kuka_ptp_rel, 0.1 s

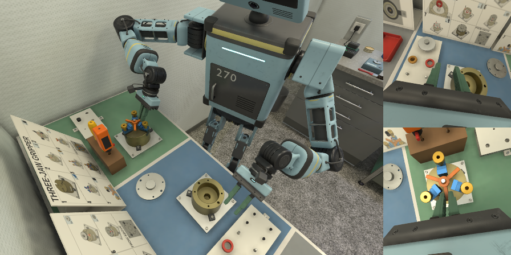R joints 97 70 -106 138 49 -78 -90, 369 -311 128, 41 -12 -90, -27 -96 1, 8. L joints 35 35 -29 119 -154 73 27, 522 206 151, 74 -21 -64, -27 -96 0, 32. Torso joints 509. Base. Camera 814 197 771, -60 -33 -73, -53 84 5

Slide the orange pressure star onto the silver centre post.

R: PTP_REL {A1 0.05, A2 -0.01, A3 0.05, A4 -0.05, A5 0.35, A6 -0.05, A7 -0.13}
R: GRIP(17.7)
